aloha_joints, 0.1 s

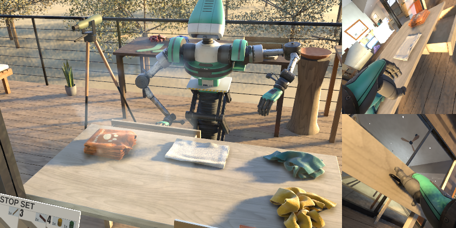R joints 38 50 -115 94 -71 -98 140, 357 -239 658, 83 -5 -56, 56 -4 83, 0, tips 65 96 80, 16 89 126, 4 86 112, -13 82 115, -25 35 89. L joints 62 103 -60 111 125 -44 -43, 452 392 955, 12 -11 -99, -78 60 -16, 35, tips 15 -22 124, 21 -72 125, 4 -72 125, -12 -72 122, -28 -74 110. Torso joints 222. Base. Camera 2069 417 1733, -85 -29 -45, -30 95 -4
[1.091, 1.794, -1.050, 1.930, 2.189, -0.766, -0.748, 0.36, 0.015, -0.022, 0.124, 0.021, -0.072, 0.125, 0.004, -0.072, 0.125, -0.012, -0.072, 0.122, -0.028, -0.074, 0.110, 0.668, 0.876, -2.014, 1.649, -1.236, -1.702, 2.452, 0.00, 0.065, 0.096, 0.080, 0.016, 0.089, 0.126, 0.004, 0.086, 0.112, -0.013, 0.082, 0.115, -0.025, 0.035, 0.089, 0.222, 0.000, 0.000, 0.000]

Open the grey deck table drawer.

[1.091, 1.798, -1.050, 1.934, 2.189, -0.764, -0.747, 0.36, 0.015, -0.021, 0.125, 0.020, -0.072, 0.125, 0.004, -0.072, 0.125, -0.012, -0.072, 0.122, -0.028, -0.074, 0.110, 0.625, 0.870, -2.023, 1.644, -1.261, -1.755, 2.453, 0.00, 0.065, 0.096, 0.080, 0.012, 0.083, 0.126, 0.005, 0.085, 0.111, -0.011, 0.075, 0.113, -0.025, 0.035, 0.089, 0.222, 0.000, 0.000, 0.000]
